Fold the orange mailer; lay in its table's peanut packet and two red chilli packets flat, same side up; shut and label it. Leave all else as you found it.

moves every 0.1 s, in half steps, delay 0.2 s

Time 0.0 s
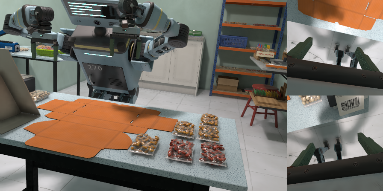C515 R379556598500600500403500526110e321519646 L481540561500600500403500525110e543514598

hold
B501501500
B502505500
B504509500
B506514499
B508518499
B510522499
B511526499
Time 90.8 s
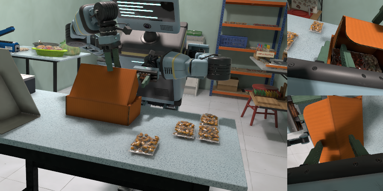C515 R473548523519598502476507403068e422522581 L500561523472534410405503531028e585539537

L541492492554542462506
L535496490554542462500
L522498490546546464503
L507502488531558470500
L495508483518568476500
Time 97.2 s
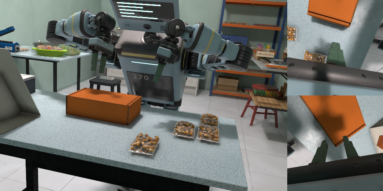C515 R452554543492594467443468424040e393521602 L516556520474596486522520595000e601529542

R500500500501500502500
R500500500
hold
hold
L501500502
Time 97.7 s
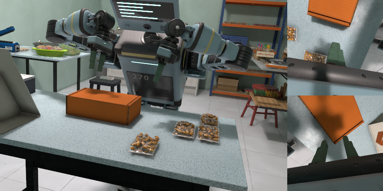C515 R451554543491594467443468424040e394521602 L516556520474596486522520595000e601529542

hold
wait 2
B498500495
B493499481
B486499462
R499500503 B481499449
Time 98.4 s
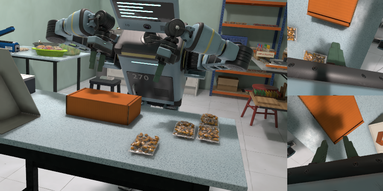C515 R450554544490594468442468425040e393521606 L514556520474596486523520595000e599529542

B479499447
B482499454
B488499469
hold
hold
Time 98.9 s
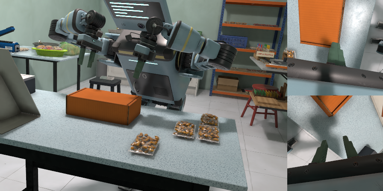C515 R434554567485594469431468435040e387521634 L494556533472596490538520590000e581529540

L501502497500500500500
hold
hold
hold
hold
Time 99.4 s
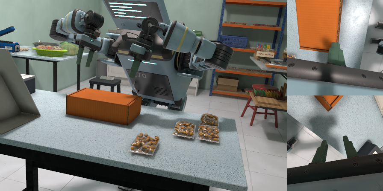C515 R433554569485594470430468437040e387521637 L491556534472596491540520589000e579529539

R457510522485492510500
R415518545468484521497
R398522559463480524500
R401522557464480525500e450552653
R402522555464482525500e466554666
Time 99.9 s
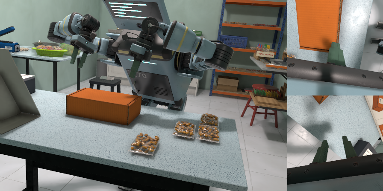C515 R418557577478584451441448438037e377528656 L491556534472596491540520589000e579529539

R402520555464482525497e490558678
R398518550465482524500e513556684
R395516545464480523500e537552679
R402516555463480524500e559542672
R412518565464482525496e579528659
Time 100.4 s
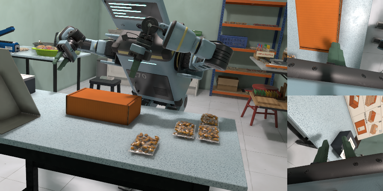C515 R391563591473556422467418453034e377543704 L491556534472596491540520589000e579529539

R417516565464482525500e579514628
R416516554464482523500e565510588
R425518529469486518500
R443524502478490514500
R464528469488494506500
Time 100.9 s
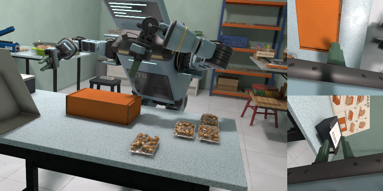C515 R368568605478523405493403478030e393548733 L491556534472596491540520589000e579529539

R477530447496498502500
R489518456
R496506484
hold
hold
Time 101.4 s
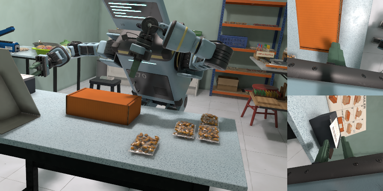C515 R362573597480517404496402483030e388555725 L491556534472596491540520589000e579529539

R495504482500500500497e488492486
R492508466500500500494
R490508458
R490508463
R495504478
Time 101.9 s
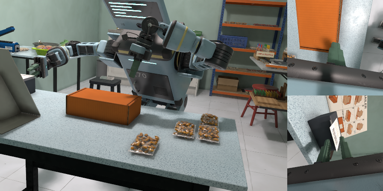C515 R361575591480517404496402483024e384554719 L491556534472596491540520589000e579529539

hold
hold
R500500500500500500476
hold
hold
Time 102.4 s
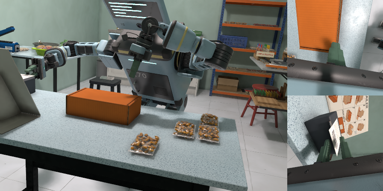C515 R360575588480517404496402483016e382554717 L491556534472596491540520589000e579529539

hold
hold
hold
R504488507 L484502465500494500500
R505472513 L472506431500486500500
R504462516 L470508428500486500500
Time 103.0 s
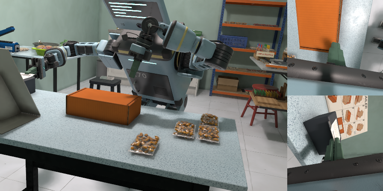C515 R360574588480517404497401483000e383554717 L491556533472596491540520589000e578529539

R502456513 L472506436500488500500
R511454508e505472511 L471506434500486500500e477500498
R523454502e503478505 L467508427498484501500e453492500
R546460488 L473506433497486499500
R570474471 L484504463
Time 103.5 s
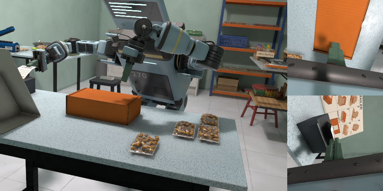C515 R362564592479518404496402483000e384548721 L483558514474596488527520594000e567529539

R592486455500502500500
R601492451
R603496447500502500500
R602498445500502500500 L499500498
R601496442500502500500e469474381
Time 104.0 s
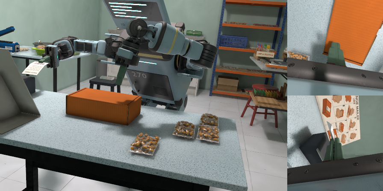C515 R384558582478518404496402483000e378546707 L480559507475596486523520595000e563529539

R599498438500502500500e479470362 L500500500
R600498436500504500500e487474352
R603504443e506480344
R606504448e519482349
R605504451500502500500e535486349
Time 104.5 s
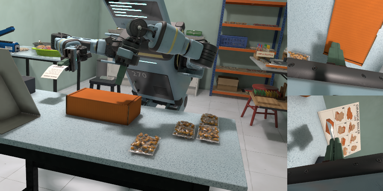C515 R412558565476518404495402483000e373539670 L480559507475596485523521595000e563529539

R604506449
R602506445501502502500
R601506442e575502370
R602508441500502500500e583500381
R601506442e592502395
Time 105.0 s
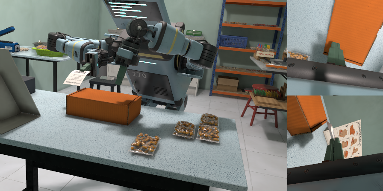C515 R440559551474518405496402483000e387538631 L480559507475596485523521595000e563529539

R601506442500502500500e594506407
R585508450500502500500e584510428
R547504474
R512500494
hold
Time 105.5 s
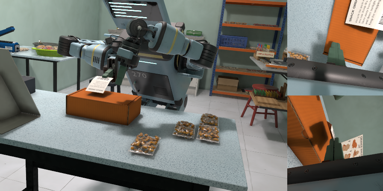C515 R465561536472518406495402483000e408539610 L480559507475596486523520595000e563529539

hold
hold
hold
R498498501 L502498499
hold
hold
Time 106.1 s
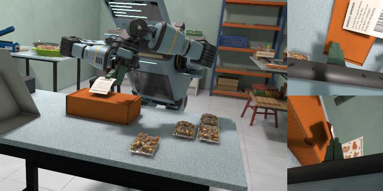C515 R465561536473517405495402483000e408539610 L480559507475596486523521595000e563529539

hold
R498508487500504500500 L484504504
R494516476500508500500 L469508505
R494522476500508500500 L461510507
R498524483 L463510507
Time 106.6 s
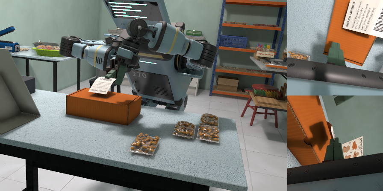C515 R465562534471517406495401484000e409540609 L478559508475596486523521595000e560529539

R500526491500502500500 L463508507
R499528498 L462508506
R501530502 L463508507
R501528502e501510497 L463512507
R501516502 L466524508
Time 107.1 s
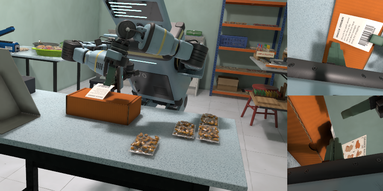C515 R464569531468517407494402484000e411545608 L468561509475596486523520595000e551530540

L471538508e481514503
L477540507e487512502
L485540506
R500502500 L492536502
L498532501
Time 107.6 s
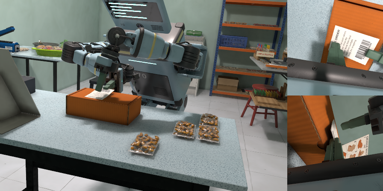C515 R464571531468517407494401484000e411545607 L460570511475596486523520595000e545533541

L500518500
hold
hold
R500500500500500500510
hold
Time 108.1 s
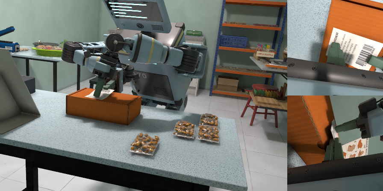C515 R464572531468517407495401484000e411545607 L459573511474595485523521595000e546535541

hold
hold
hold
R503500510
R508496520
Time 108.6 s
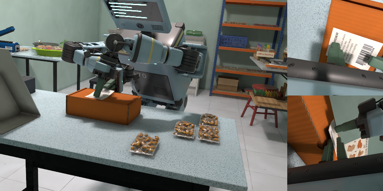C515 R464571531467517407495401484010e411545607 L459573511474595485523521595000e546535541

R511494530
R508492529502500499507
R483488533507500496500 L502500504
R453480544515498494508e445472542 L506486515
R434474552521496494500e424462562 L510484537
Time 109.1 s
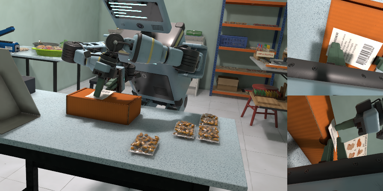C515 R466570538468518407494402482017e409545609 L459573512474596485523521595000e546535541

R434472556523494493507e426466571 L517488554
R435474553523496493500e429472577 L515510542
R438474550521496494500e435470580 L506524520
R457486535513496495500 L504514512
R482494514505498497500 L505486518
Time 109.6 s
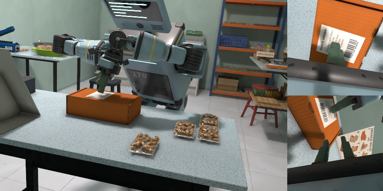C515 R449563552473538412489408464030e390536628 L462573521475596485523521595000e551535540

L511482535
L516490553
L514510545
L506526521e510506497
L503524505
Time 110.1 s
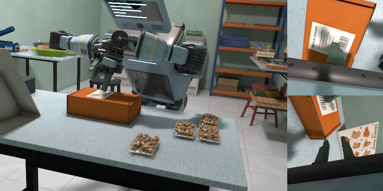C515 R445561555475542413488409459030e387535631 L465571530475596485523521595000e554534539

L501512502
hold
hold
R500500500
L503498501
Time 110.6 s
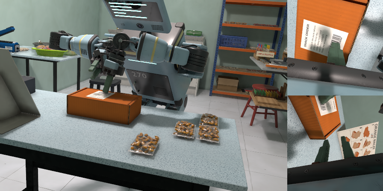C515 R445562555475542413488409459030e387535631 L465574531474595485523521595000e555534539

L506472499
L523452497502500499510
L558442495
L586446492500500500515e580478497
R502500499 L599446492e590480501
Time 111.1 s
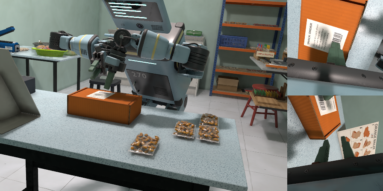C515 R445561555475542413488409459030e387535631 L469567531475596486523520595010e560531539

L602446493500500500510e590484505
L599446492e585484513
L580458493
L541478497
L511496499
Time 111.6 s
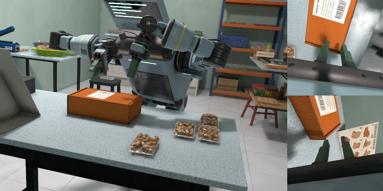C515 R445561555475542413488409459030e387535631 L495552529474595485523521595030e583527540

hold
L500500500
hold
hold
hold
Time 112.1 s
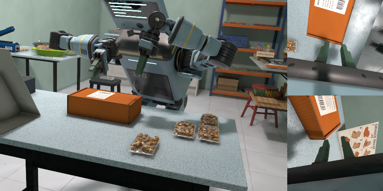C515 R445561555475542413488409459030e387535631 L498551529475596486523521595030e584527541

hold
hold
hold
hold
hold
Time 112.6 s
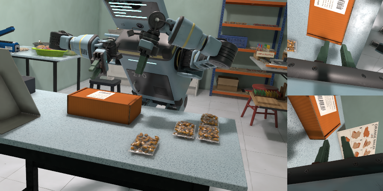C515 R445561555475542413488409459030e387535631 L498551529475596486523521595030e584527541

done
